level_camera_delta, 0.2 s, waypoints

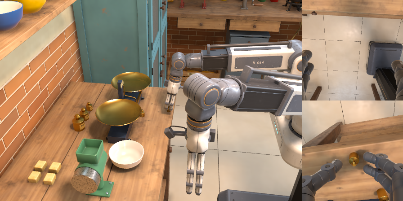R 82 858 1250, -14 99 4, -26 0 -97, 33, tips 0 -25 145, 12 25 146, -12 25 146. L 110 612 591, 0 100 0, 15 0 99, 126, tips 0 75 145, 12 -74 147, -12 -74 147. Camera 896, -1 55 83, 100 1 0

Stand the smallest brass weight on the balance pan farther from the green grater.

R498516500500500500501t500498500i500500500m500500500 L500500500
